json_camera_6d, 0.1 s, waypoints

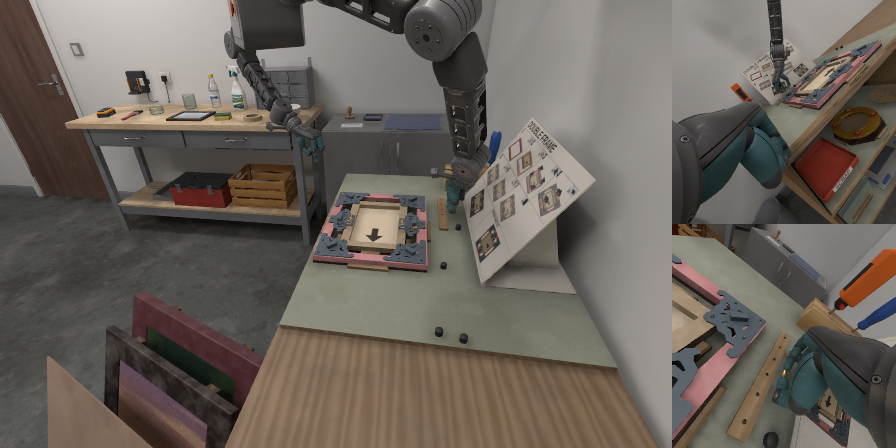R 339 -41 1039, 5 86 51, 18 -51 84, 5, tips 18 32 106, 18 61 109, 7 44 64, -10 42 57. L -75 -241 1304, 31 89 33, -77 3 64, 0, tips 21 -44 80, 17 -48 125, 6 -44 75, -10 -40 66. Base. Camera 1392, -5 -85 -52
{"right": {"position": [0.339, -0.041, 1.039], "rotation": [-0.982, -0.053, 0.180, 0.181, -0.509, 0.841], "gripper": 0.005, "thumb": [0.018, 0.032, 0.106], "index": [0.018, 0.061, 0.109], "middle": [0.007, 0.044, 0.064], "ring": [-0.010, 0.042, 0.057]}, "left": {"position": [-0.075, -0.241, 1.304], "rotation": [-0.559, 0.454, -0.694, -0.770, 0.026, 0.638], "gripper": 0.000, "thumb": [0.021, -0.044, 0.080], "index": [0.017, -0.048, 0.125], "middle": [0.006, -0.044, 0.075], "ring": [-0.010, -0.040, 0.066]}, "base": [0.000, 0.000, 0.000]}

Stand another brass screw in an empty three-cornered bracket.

{"right": {"position": [0.305, -0.073, 1.063], "rotation": [-0.997, 0.005, 0.072, 0.059, -0.517, 0.854], "gripper": 0.000, "thumb": [0.018, 0.034, 0.105], "index": [0.019, 0.056, 0.106], "middle": [0.007, 0.045, 0.064], "ring": [-0.010, 0.042, 0.057]}, "left": {"position": [-0.075, -0.241, 1.304], "rotation": [-0.559, 0.454, -0.694, -0.770, 0.026, 0.638], "gripper": 0.000, "thumb": [0.021, -0.045, 0.080], "index": [0.017, -0.047, 0.124], "middle": [0.006, -0.044, 0.075], "ring": [-0.010, -0.040, 0.067]}, "base": [0.000, 0.000, 0.000]}
